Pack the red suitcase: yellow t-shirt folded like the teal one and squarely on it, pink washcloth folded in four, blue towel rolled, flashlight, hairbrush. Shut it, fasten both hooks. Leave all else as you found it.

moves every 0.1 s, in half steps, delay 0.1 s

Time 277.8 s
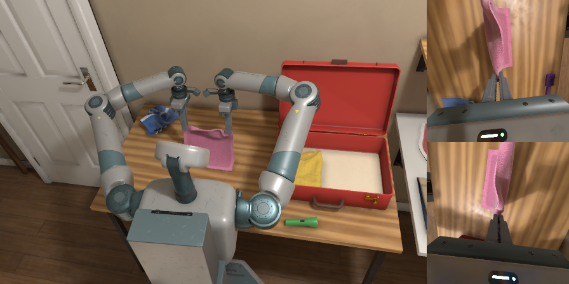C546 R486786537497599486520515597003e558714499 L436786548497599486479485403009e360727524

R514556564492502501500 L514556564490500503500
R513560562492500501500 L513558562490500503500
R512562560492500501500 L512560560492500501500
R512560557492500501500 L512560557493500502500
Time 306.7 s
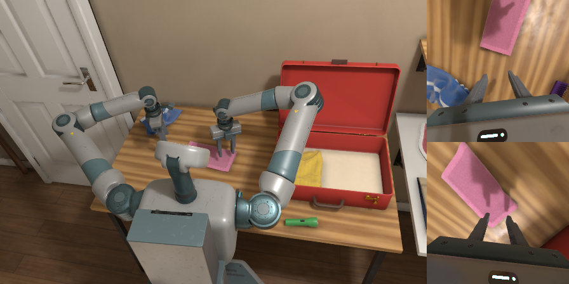C546 R481808525493600500596506529049e560713497 L410796544508600504510503401059e328733507

R510502503499532502500 L442476544502478497500
R510502503499532502496 L441476545502478497497
R509502502502532501500 L441476545502478497500
R509504502502532501496 L441476548502476497497
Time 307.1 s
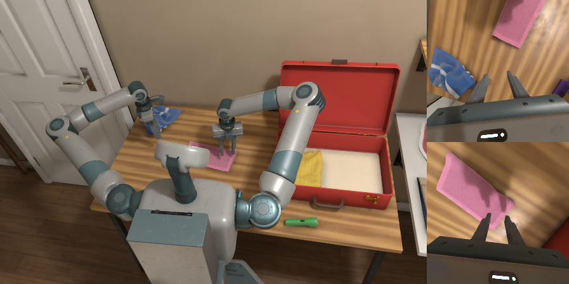C546 R482809526493600501599507510040e562713497 L400792552509599506523504403053e323734503

R508504499500532503500e501492496 L441474548504476498500
R508504499499530502500 L438474548502474497495
R508508499499530502500 L434472550502472497500
R508514496499528502496 L428472556501470496495e490492487
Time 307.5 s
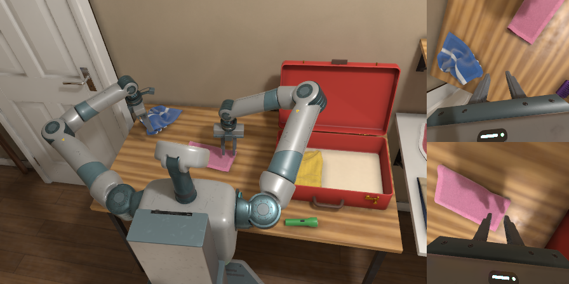C546 R483810526492600502599508492036e562711496 L390788560510599509537504407045e319734500

R507524498499528504500 L420470562501466496500
R506534495499528504500 L412468569499462494496
R506540495498528506500 L406466574499458494500
R505540496498526506500 L407468573499458494500
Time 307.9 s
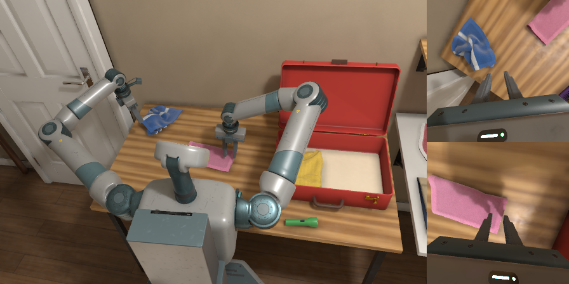C546 R484814526491600503597510476032e563712496 L376784571512599510554502416036e318733498

R505528496499518504500 L433476552500470497500
R502514497500510503497 L465486526
R502502497502504501497 L491492506500494500500
hold
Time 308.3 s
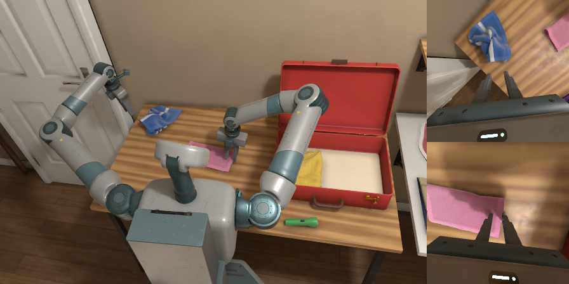C546 R485819526489599503593512466029e564715496 L366780579513599511567500426036e318733498

hold
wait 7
R501502498
R502508497
R502514497
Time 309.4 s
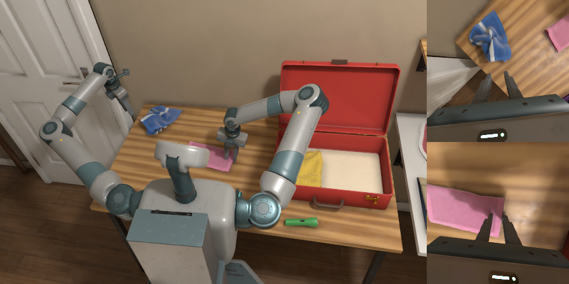C546 R485819526488599504593512466029e564715496 L366780579513599511568500426036e318733498

R502518497
R502516497
R501516498
R501512498
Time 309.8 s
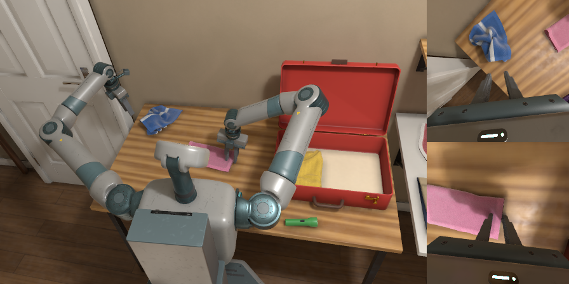C546 R485822526488599504593512466029e564717497 L366780579513599511568500426036e318733498

hold
R502506497 L503498500
hold
R502504497
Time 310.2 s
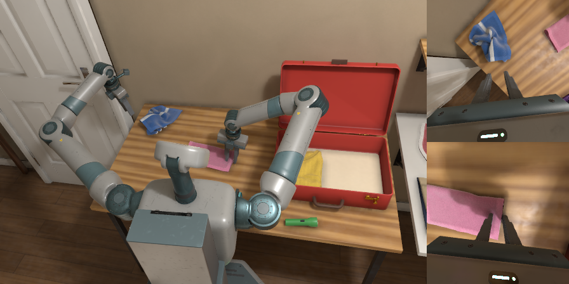C546 R485822526488599504593513466029e565717497 L366780579513599511568500426036e318733498

hold
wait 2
R501504498498500499497
hold
R498504499498500499495
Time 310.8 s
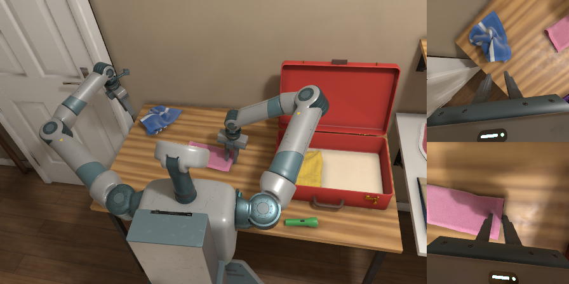C546 R485822526488599504593513466026e565717497 L366780579513599511568500426036e318733498

R498504499
R496504499501500498496
hold
R496504499500500497495
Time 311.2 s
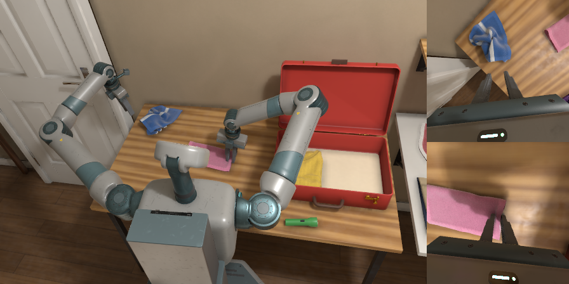C546 R484822526488599504593513466018e564717497 L366780579513599511568500426036e318733498

R496504499498500499500
R497504500498500499496
R496504499
R494504501500500500496
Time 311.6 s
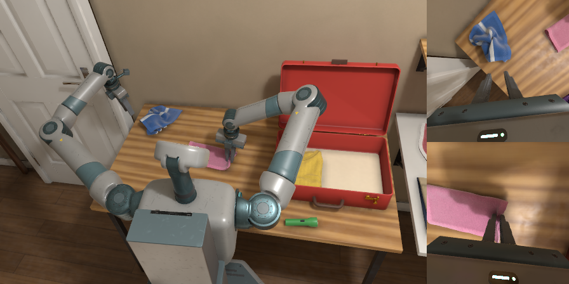C546 R483822526489599503593512466012e563717498 L366780579513599511568500426036e318733498

R494504501
R494504501500500500495
R494504501500500500495
hold
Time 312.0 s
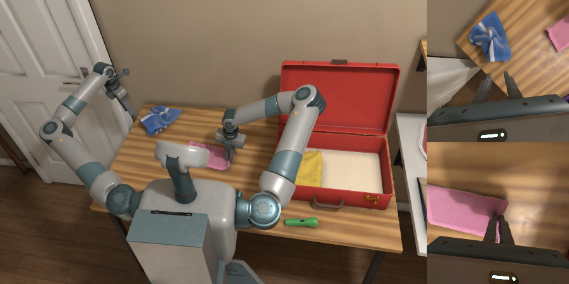C546 R482821527489599503593512466009e562717498 L366780579513599511568500426036e318733498

R497502500
R498502499
hold
hold
hold
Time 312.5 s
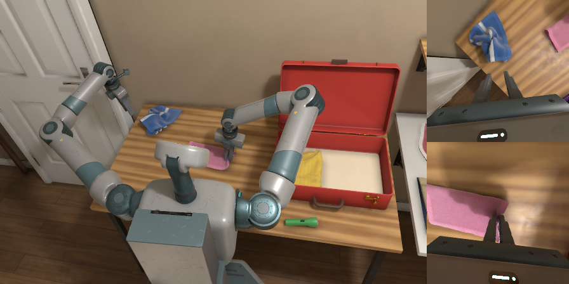C546 R482821527489599503593512466009e562717499 L366780579513599511568500426036e318733498

R498492499500500497500
R494478501498500493500
R488464503497500488500
R484454505496500485500
R474446508495500481500
